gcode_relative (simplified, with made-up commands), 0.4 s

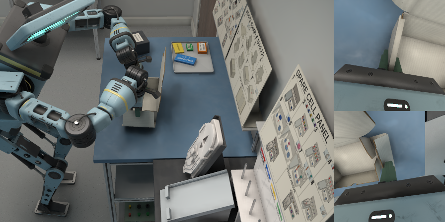R 548 -162 118, 0 -1 -100, 0 -100 1, 0. L 556 119 24, 43 0 -90, 1 -100 0, 9. Base. Camera 680 -1309 1318, -1 70 -72, 100 4 3

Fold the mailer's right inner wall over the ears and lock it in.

T1 G91 G1 X-0.3 Y-1.8 Z-2.2 A2.1 B0.0 C0.0 S0.0
T2 G91 G1 X0.0 Y0.0 Z0.0 A0.0 B0.0 C0.0 S6.9
